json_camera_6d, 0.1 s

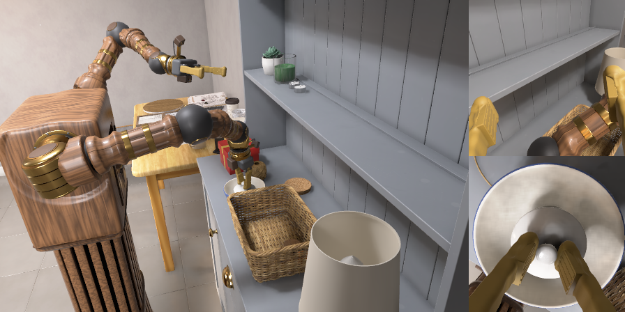R 34 92 1260, 12 80 58, 57 42 -70, 18. L -67 -250 1080, 84 25 -48, -53 22 -82, 100. Camera 736, -8 -89 -45
{"right": {"position": [0.034, 0.092, 1.260], "rotation": [0.813, -0.418, 0.405, 0.569, 0.424, -0.704], "gripper": 0.018}, "left": {"position": [-0.067, -0.250, 1.080], "rotation": [0.100, -0.942, -0.321, -0.532, 0.222, -0.817], "gripper": 0.100}}

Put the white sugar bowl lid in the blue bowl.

{"right": {"position": [0.036, 0.117, 1.273], "rotation": [0.811, -0.425, 0.401, 0.570, 0.421, -0.706], "gripper": 0.000}, "left": {"position": [-0.067, -0.250, 1.080], "rotation": [0.099, -0.942, -0.321, -0.533, 0.222, -0.816], "gripper": 0.100}}
